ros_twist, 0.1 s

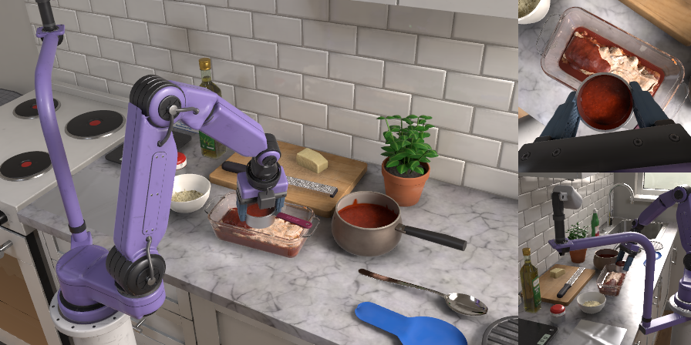R 363 120 116, 0 39 -92, 100 0 0, 69. Camera 147 -872 869, 18 82 -54, 97 -25 -5

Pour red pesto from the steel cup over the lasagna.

twist: {linear: {x: 0.024, y: 0.007, z: 0.000}, angular: {x: 0.00, y: 0.01, z: -0.03}}
gripper: {position: 0.059}
